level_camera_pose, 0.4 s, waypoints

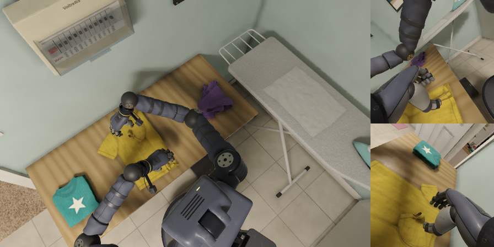R -291 1152 443, 11 99 8, -82 14 -55, 50, tips 15 14 124, 21 79 125, 4 79 125, -12 80 122, -28 82 109. L -91 1162 273, 14 98 11, -77 18 -62, 51, tips 15 -14 124, 21 -79 125, 4 -79 126, -12 -80 122, -28 -82 109. Base. Camera 1266, 0 92 38, 100 0 0
R427788361511599508418514445050t500500500i500500500m500500500r500500500l500500500 L477791318514598511423518438051t500500500i500500500m500500500r500500500l500500500 B500500500

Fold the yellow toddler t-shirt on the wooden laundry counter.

R431789367507599509417511446042t500504500i500496500m500496500r500496500l500497500 L480792322509599508422512439034t501484498i500508499m500505499r500504500l501504500
